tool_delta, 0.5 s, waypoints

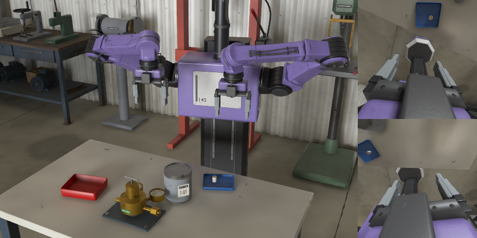R -110 542 1435, 0 100 0, -97 0 26, 94. L 179 577 1387, 0 100 0, -96 0 26, 94. Base. Camera 1607, -1 39 92, 100 2 0

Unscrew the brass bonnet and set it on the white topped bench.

R498500499500500500500 L499500499500500500500 B612500504
